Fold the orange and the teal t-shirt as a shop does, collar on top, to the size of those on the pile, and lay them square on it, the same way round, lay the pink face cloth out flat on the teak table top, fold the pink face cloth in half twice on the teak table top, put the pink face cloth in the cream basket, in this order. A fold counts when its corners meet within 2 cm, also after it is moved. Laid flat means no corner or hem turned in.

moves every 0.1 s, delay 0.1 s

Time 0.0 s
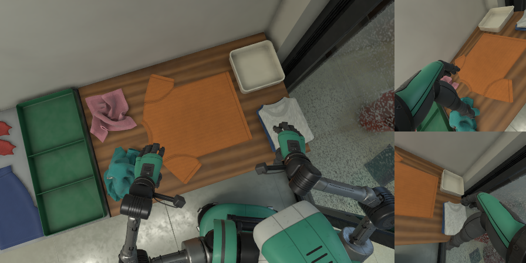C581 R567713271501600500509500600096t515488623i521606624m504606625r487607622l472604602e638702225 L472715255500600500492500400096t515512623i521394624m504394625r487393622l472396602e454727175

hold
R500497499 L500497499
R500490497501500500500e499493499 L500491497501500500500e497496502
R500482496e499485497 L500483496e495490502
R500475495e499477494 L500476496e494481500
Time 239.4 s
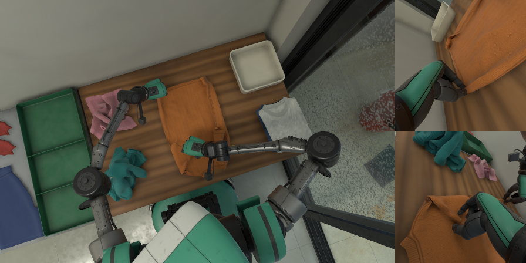C581 R496785272493600495405495530014t515526624i515567626m506544574r490540566l479539560e601706267 L461784339491595529405500470000t514464626i517449625m506455565r490458557l478459552e417722242

hold
R498499500t500503500i500496500
R497500501t500505500i500494500
R497500501t500505500i501493500
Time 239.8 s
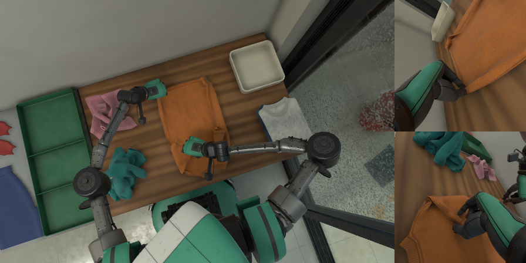C581 R496785272492600495405494530012t515528624i515565626m506544574r490540566l479539560e601707267 L461784339491595529405500470000t514464626i517449625m506455565r490458557l478459552e417722242

R497500501t500505500i501493500
R497499501t500504500i501493500
R496499501t500504500i501493500
R497500501t500504500i501493499
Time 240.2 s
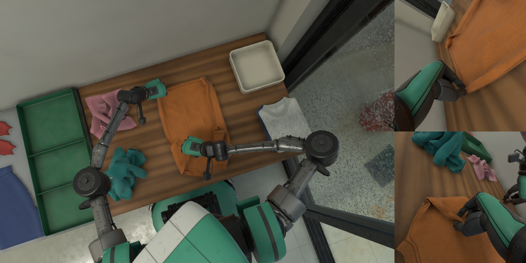C581 R494785273493600495405494530002t515534624i516557626m506544574r490540566l479539560e600707268 L461784339491595529405500470000t514464626i517449625m506455565r490458557l478459552e417722242

R497500501t500505500i501493499
Rt500505500i501494499
R498499500t500506500
Rt500507499i501495498
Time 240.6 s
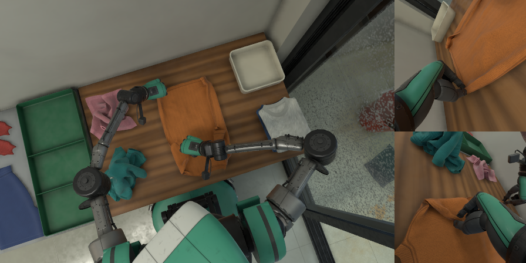C581 R493785273493600495405494530000t515536625i517552626m506544574r490540566l479539560e599707269 L461784339491595529405500470000t514464626i517449625m506455565r490458557l478459552e417722242

Rt500508498i500495498l500500499
Rt501514496i502489496m500500498r500500498l500500498
Rt502521493i503483493m500500497r500500497l501500497
Ri503482493m500500497
Rm500500497r500500497l501500497
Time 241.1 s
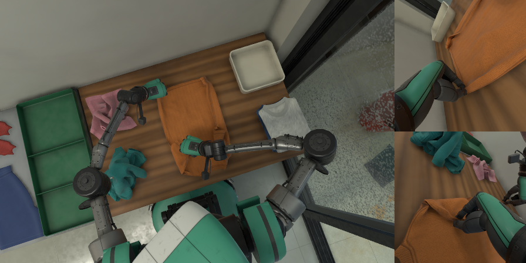C581 R493785273493600495405494530000t515536626i517551625m506544573r490540564l479539558e598707269 L461784339491595529405500470000t514464626i517449625m506455565r490458557l478459552e417722242

Rt502521493m500500497r500500497
Rm500500497l500500498
Rm500500497r499500497l500500498
R502496500499500499500m500500497l500500498 L501496500500500499500
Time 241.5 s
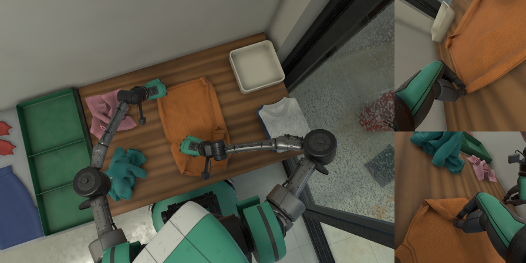C581 R493785273493600495405494530000t515536626i517551625m506544569r491540561l479539555e598707269 L461784339491595529405500470000t514464626i517449625m506455565r490458557l478459552e417722242

R504487501499500497500m500500497r500501497l500501498 L504489501501501497500
R506480502499500496500m500500497l500501498e501481498 L505482502502501495500
R506478502499500495500m500500497r500501498e501481498 L506480502502501494500
R505482501499499496500m500501498l500501499 L504484501502501495500
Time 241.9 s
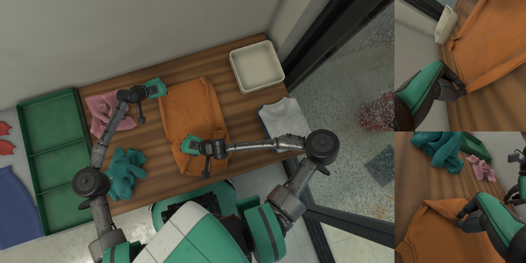C581 R495781273496600494405498530000t515536626i517551625m506544565r490541558l479540553e599703269 L462780340494595531404504471000t514464626i517449625m506455565r490458557l478459552e417722242

R502490500499499498500r499501499l500501499 L503492500
Rm500501499
Rr500501499l500501499
Rr500501499
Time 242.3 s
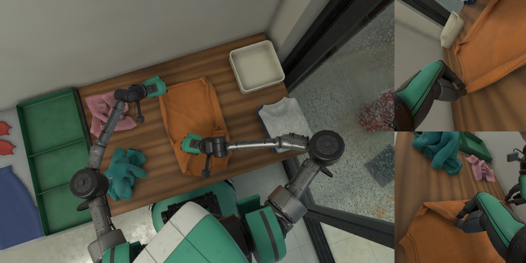C581 R496776274499600493404501529000t515536626i517551625m506545563r490542557l478541551e600700268 L464776340499595532404508472000t514463626i517449625m506455565r490458557l478459552e416721241

R500500500
hold
R503498500r500501500 L502498500500500502500
R507494501500501499500 L503496501500499503500
R511491502 L505493501501498505500
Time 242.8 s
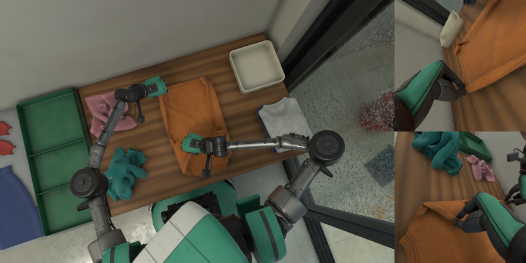C581 R497776274499600493404501529000t515536626i517551625m506545563r490543556l478542551e600700268 L464776340497595532404507472000t514463626i517449625m506455565r490458557l478459552e416721241

R513490502500502499500 L506493501501497506500
R516490502499502499500 L508493502501498508500
R517491502499502498500e517508484 L509494502501498509500
R520493504499502498500e518508482 L511496502501497509500
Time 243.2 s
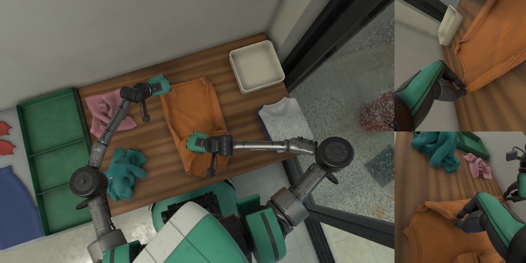C581 R502772275500600492405503532000t515536626i517551625m506545563r490543556l478542551e605700263 L466773341488594533405499469000t514464626i517449625m506455565r490458557l478459552e417717243

R521495503499502498500 L512497503502496510500
R523497504 L513499504502496510500
R525500503 L514500504501496510500
R527504504 L516504504501496509500
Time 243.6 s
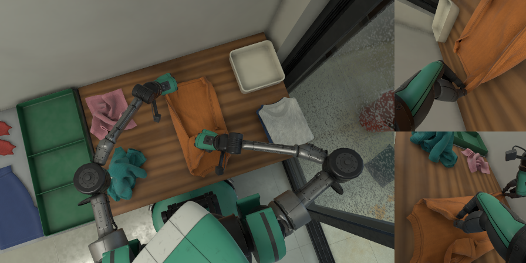C581 R511771276502600491406505534000t515536626i517551625m506545563r490543556l478542551e612703255 L470772342474590534408487464000t514463626i517449625m506455565r490458557l478459552e421712245

R527507503500500499500 L517506505501496509500
R525509504 L517509504501497509500
R522509503 L515509504501497509500
R519509503 L512509503501498506500
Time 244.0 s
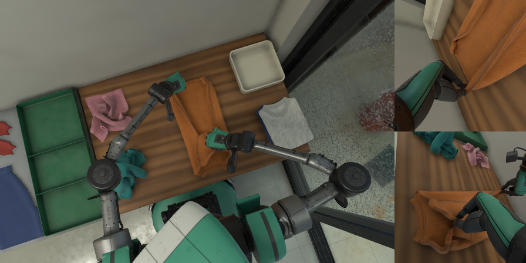C581 R521773278502600492406505534000t515536626i517551625m506545563r490543556l478542551e619707245 L476775344461586533412476459000t514463626i517449625m506455565r490458557l478459552e431711249

R515508502 L509510503
R511508501 L506510502
R509507501 L505510502e509512500
R507506501 L504509501e506513500
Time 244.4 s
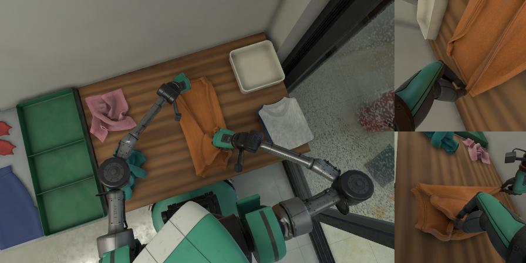C581 R527777279502600492406505534000t515536626i517551625m506545563r490543556l478542551e622709238 L480779345457584533414473457000t514463626i517449625m506455565r490458557l478459552e438713250

R505505501 L504509500e505512499
R503504500 L502505500
L501501501
hold
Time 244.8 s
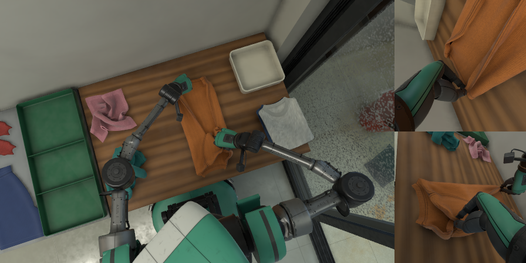C581 R529779279502600492406505534000t515536626i517551625m506545563r490543556l478542551e622710237 L481782345457584533414473457000t514463626i517449625m506455565r490458557l478459552e440717249

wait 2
Rt502520493i503484493m500500501 L501500500t501488497i501508498m500501501r500500501l501501501
Rt501510496i501494497m500499504r500499502l501498502 L502500501t501495498i500500499m500501504r500501502l501502502
Rt501497498i499508500m500500507r500498506l501498506 L503500502t501505499i499490500m500500506r500501507l500501502e505505500
Rt501490499i499514500m500499509r500498509 L503499502t501510499i499486500m500500506r500500505l500501506e505506500
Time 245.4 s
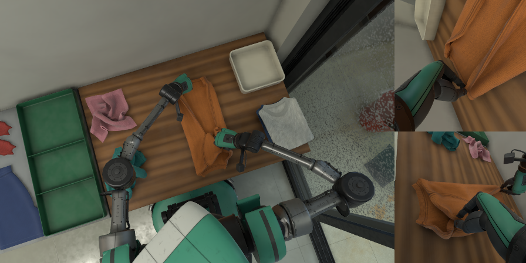C581 R529779279503600492406505534000t514537625i516552626m506545564r490543556l478542551e622710237 L481782346457584533414473457000t514462625i516447626m506456566r490458559l479460553e441717249

Rt500489500i498515500m500499507l500499503 L504499501t500511500i498486500m500500506r500500504e505505500
Ri499510500r500499504l500500502 L503498501t500507500i499492500r500500502
Rt500497500i500503500m500500502l500500502 L503500501t500502500i500498500
R500500500 L503500501r500501502
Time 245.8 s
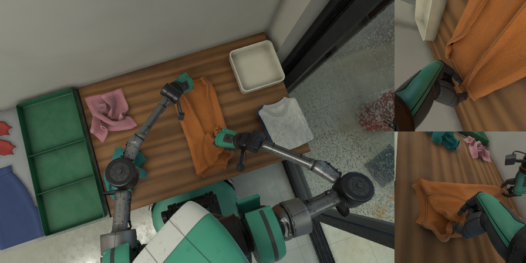C581 R529779279503600492406505534013t515528624i515567625m506543573r490541565l478540557e622710237 L483782346457584533414473457013t515472625i515433625m506456574r490459564l478461559e443719249

Ri500499500l500500502 L503500501
hold
hold
Rl501499500
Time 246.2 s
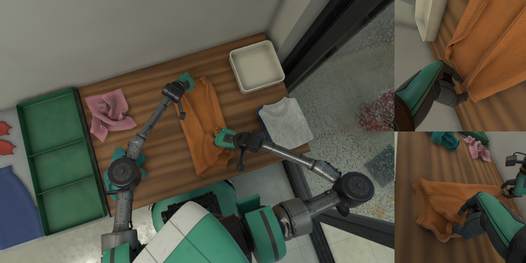C581 R529779279503600492406505534013t515527624i515567625m506544574r490540566l478540559e622710237 L483782347457584533414473457013t515473625i515434626m506456574r490460566l478461559e445719249

Rl501499500
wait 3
R503493501 L512499504
R507485502 L523498509
R511476505501496501500 L528497509
